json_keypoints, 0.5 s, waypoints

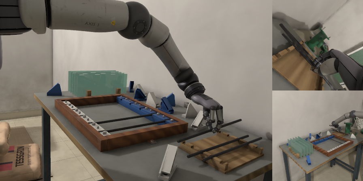R 536 -463 861, -9 -24 -97, -35 -90 25, 3, tips 13 31 104, 20 47 105, 5 47 105, -9 35 49. Base. Camera -164 -631 1113, 81 54 -22, 56 -82 7
{"arm": {"points": [546.5, -434.7, 977.1, 540.1, -452.7, 858.1, 531.7, -473.9, 864.0], "thumb": [12.9, 30.7, 104.4], "index": [20.0, 46.5, 105.5], "middle": [5.2, 46.9, 105.4], "ring": [-8.6, 34.6, 49.2]}, "base": [0.0, 0.0, 0.000]}

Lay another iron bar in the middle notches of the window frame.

{"arm": {"points": [542.0, -330.4, 1015.6, 534.7, -349.8, 897.0, 527.4, -367.8, 902.1], "thumb": [13.0, 37.7, 102.2], "index": [18.8, 43.4, 104.4], "middle": [4.8, 43.8, 104.2], "ring": [-8.6, 35.8, 48.1]}, "base": [-0.1, 0.0, 0.000]}
